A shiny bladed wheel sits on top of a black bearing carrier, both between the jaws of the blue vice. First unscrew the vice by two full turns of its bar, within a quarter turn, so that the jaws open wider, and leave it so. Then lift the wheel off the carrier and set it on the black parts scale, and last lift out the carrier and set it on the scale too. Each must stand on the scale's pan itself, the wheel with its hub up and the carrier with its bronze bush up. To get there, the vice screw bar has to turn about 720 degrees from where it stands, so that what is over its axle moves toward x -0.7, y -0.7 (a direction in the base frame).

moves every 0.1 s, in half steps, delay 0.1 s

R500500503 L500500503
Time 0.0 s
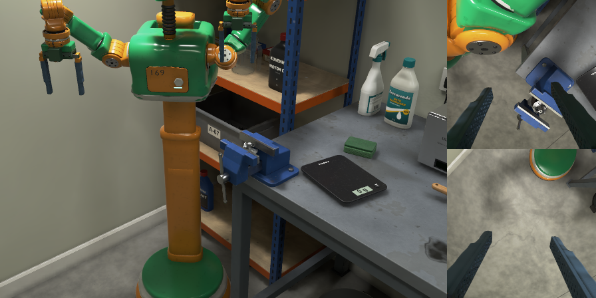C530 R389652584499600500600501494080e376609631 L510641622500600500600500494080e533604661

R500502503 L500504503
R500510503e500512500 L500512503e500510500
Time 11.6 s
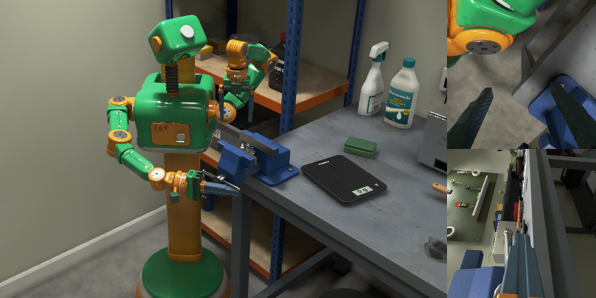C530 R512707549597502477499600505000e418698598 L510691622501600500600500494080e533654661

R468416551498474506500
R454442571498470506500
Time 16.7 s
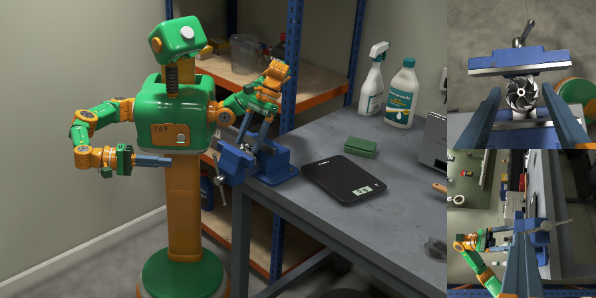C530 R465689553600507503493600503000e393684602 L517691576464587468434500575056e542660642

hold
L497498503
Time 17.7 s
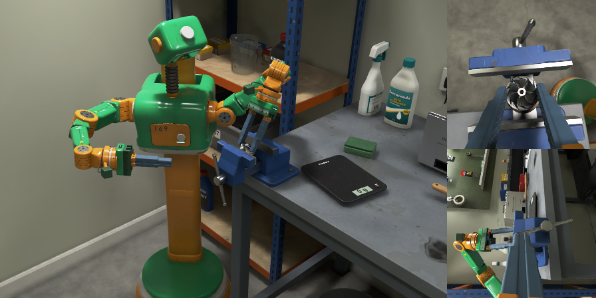C530 R465689553600507503493600503000e393684602 L517691576464587468434500575040e542660642

L497500503500500500496
hold
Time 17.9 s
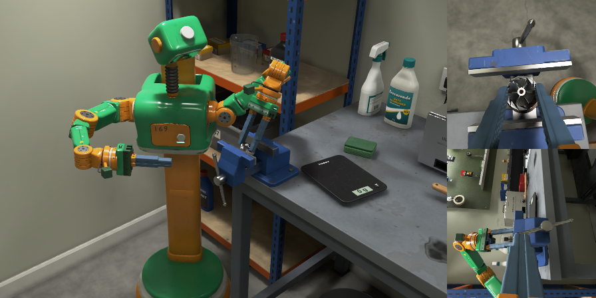C530 R465689553600507503493600503000e393684602 L517690576463587468434500575036e542660642

L499500502500500500496
L499494502500500500505
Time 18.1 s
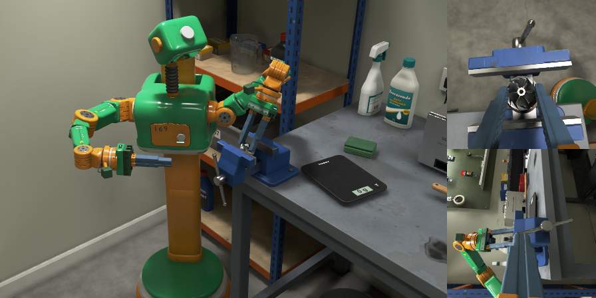C530 R465688553600507503493600503000e393684602 L517690576463587468434500575035e542660642

L499484502
L497462503
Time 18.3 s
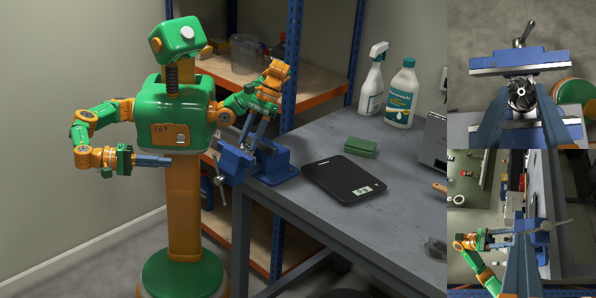C530 R465689553600507503493600503000e393684602 L517690576463587468434499575035e542659641

L497438503
L497440503
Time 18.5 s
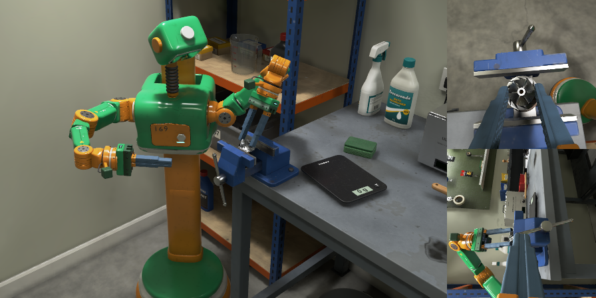C530 R466689553600507503493600503000e393684602 L517685576463587468434499575035e540658641

L496468502
hold
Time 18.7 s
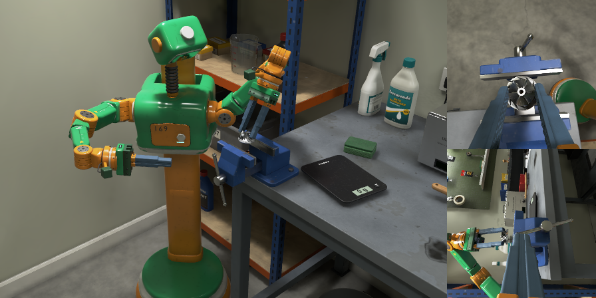C530 R465688553600507503493600503000e393684602 L517679576464588468434500575035e536655638

hold
hold
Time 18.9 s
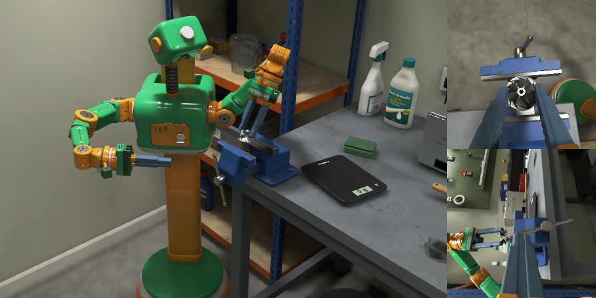C530 R465689553600507503493600503000e393684602 L517679576463587468434499575035e536655638

hold
hold
L495498506
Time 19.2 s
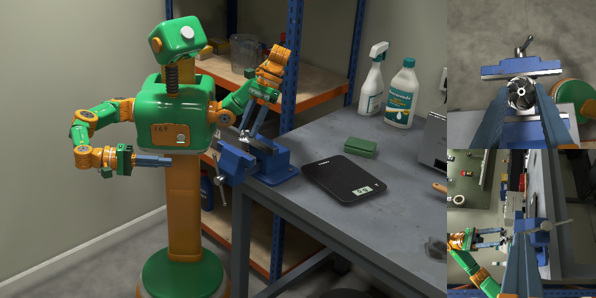C530 R465689553600507503493600503000e393684602 L517679576463587468434499575035e536655638

hold
hold
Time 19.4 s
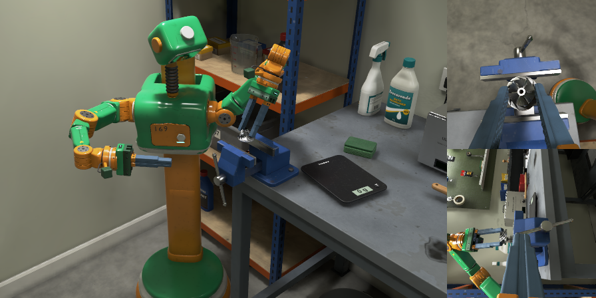C530 R465689553600507503493600503000e393684602 L516679576464587468434500575035e536655638

hold
L531498497497486500500
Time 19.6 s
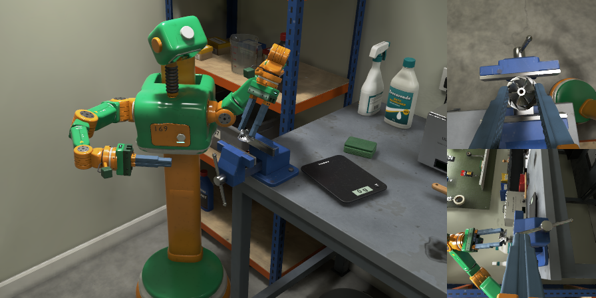C530 R465688553600507503493600503000e393684602 L516679576463587468434500575035e536655638

L566496493497470500500
L583496491500462500500
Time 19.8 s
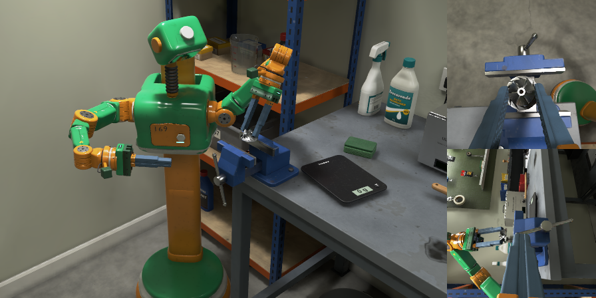C530 R465689553600507503493600503000e393684602 L521678576465587465429500570035e536655639

L583500491501462498500
L581504490498462499500
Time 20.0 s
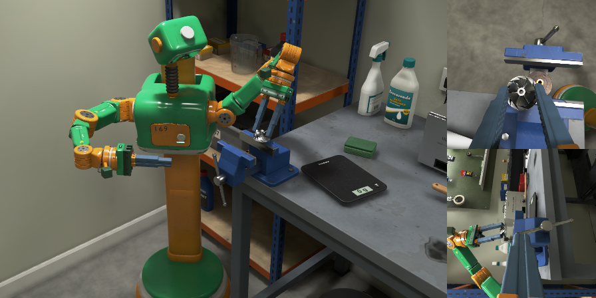C530 R466688553600507503493600503000e393684602 L530678575470587461420499560035e537656639

L579506490498462499500
L579508493500462497500
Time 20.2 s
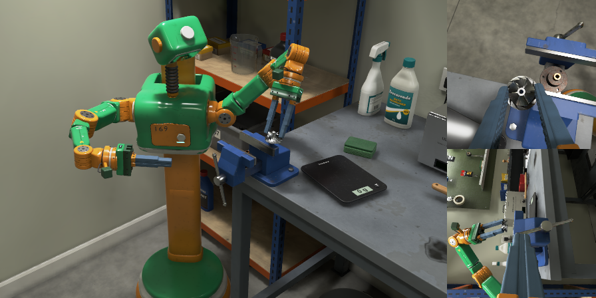C530 R465689553600507503493600503000e393684602 L538679573475587457413499549035e538656639

L578512495500462497500
L578516495500462497500
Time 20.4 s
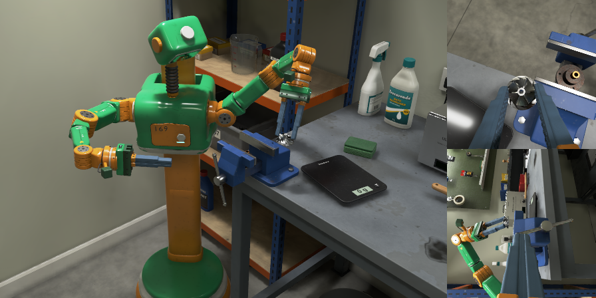C530 R465689553600507503493600503000e393684602 L547680572481587454407499537035e538657638

L576520496500462497500
L578522497500462500500
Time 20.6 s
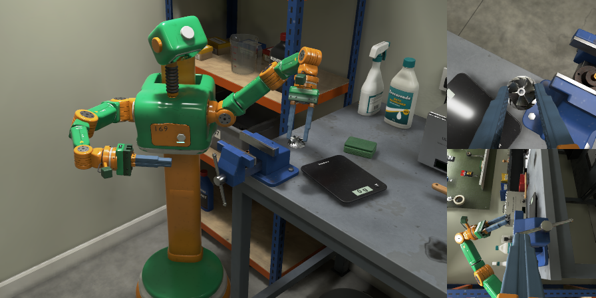C530 R465689553600507503493600503000e393684602 L555682572488587452403499524035e539658637

L577526499500460500500
L574530499501460498500
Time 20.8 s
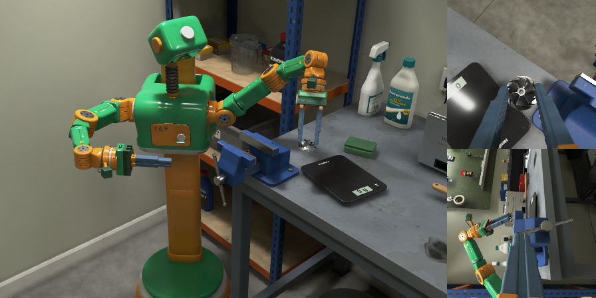C530 R465689553600507503493600503000e393684602 L563685571493587451401499511035e540659636

L572532501500462497500
L572538501500462497500
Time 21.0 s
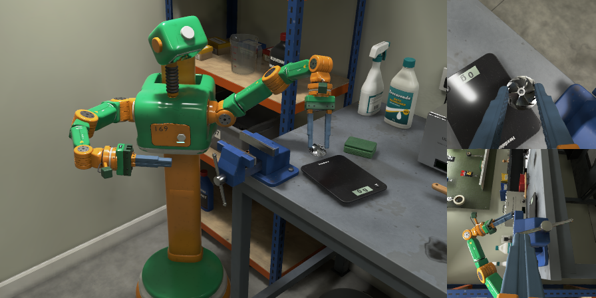C530 R465689553600507503493600503000e393684602 L570688571501587451400499497035e541660635

L568544503501462498500
L554552504501470498500
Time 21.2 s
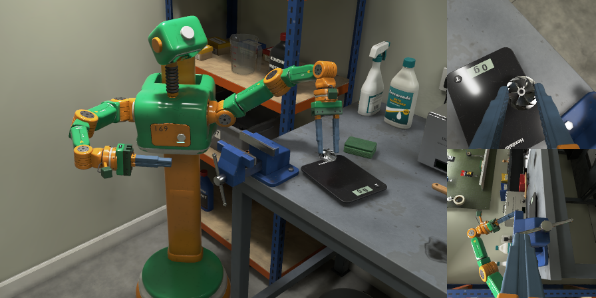C530 R465688553600507503493600503000e392684602 L578692571507587451401499484035e543662635

L537560502501478498500
L519560503
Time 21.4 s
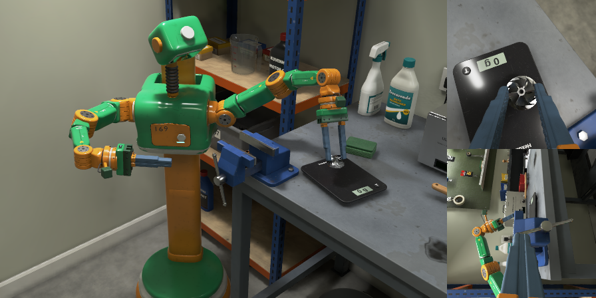C530 R465689553600507503493600503000e392684602 L583698571512587453403500474035e544664635

L505554504
L499532504500498500500
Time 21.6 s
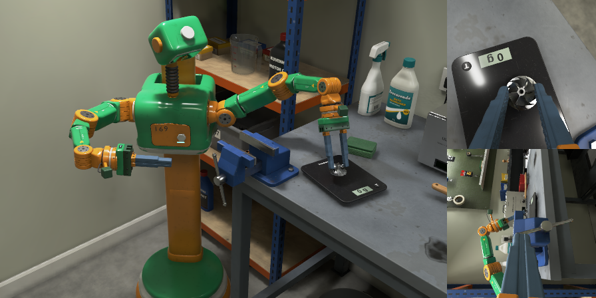C530 R465689553600507503493600503000e392684602 L585705571514587453404500471035e546666637

L497510503
hold
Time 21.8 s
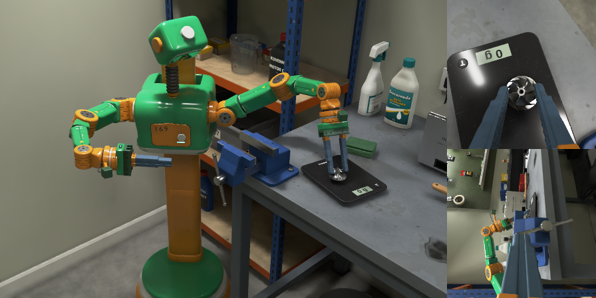C530 R466688553600507503493600503000e392684602 L585708571514587454404500471035e547668639

hold
L496500505
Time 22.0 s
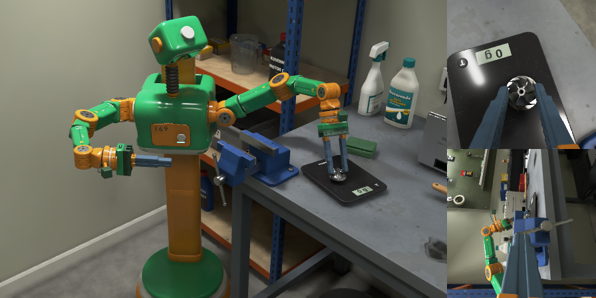C530 R465689553600507503493600503000e392684602 L585708571514587454404500470035e547668639

L495504506
L495506506
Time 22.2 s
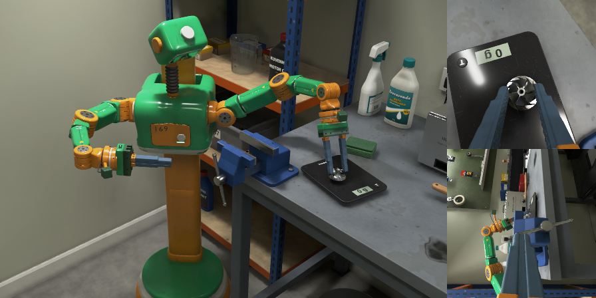C530 R465689553600507503493600503000e392684602 L585708571514588454404500471035e547668639

L495508506
L495508509
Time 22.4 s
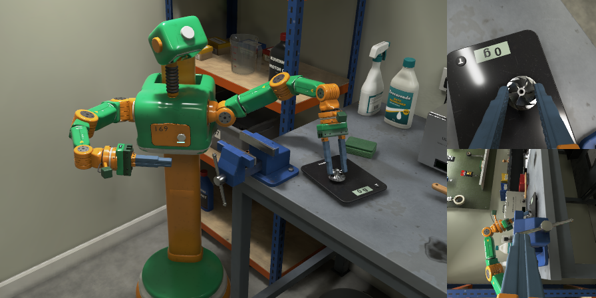C530 R465688553600507503493600503000e392684602 L585709571514587454404500470035e548668640

L492508509
L494508508
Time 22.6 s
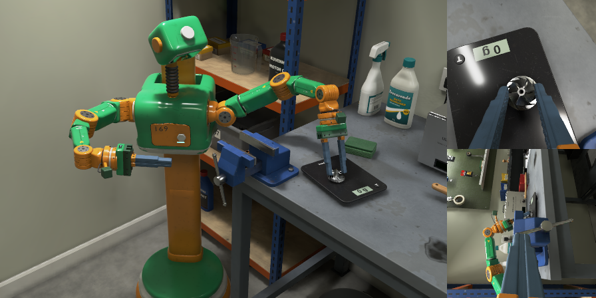C530 R465689553600507503493600503000e393684602 L584710572514587454404500471035e548668642

L496508505
L497506503
